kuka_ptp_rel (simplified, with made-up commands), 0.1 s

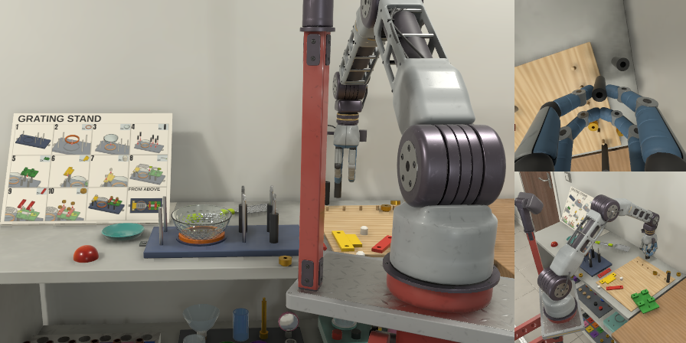R joints -27 46 80 0 54 16, 865 297 930, 0 0 -100, 98 19 0, 12, tips 19 -14 146, 18 14 145, -18 4 142, -18 -6 142. Torso joints 428. Base. Camera -582 -46 1281, 90 38 -22, 39 -92 0

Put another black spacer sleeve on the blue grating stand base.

PTP_REL {A1 -0.37, A2 -1.94, A3 0.05, A4 -0.01, A5 1.88, A6 0.38}
GRIP(0.0)
SET_index({index_x 0.0, index_y -1.9, index_z -0.3})
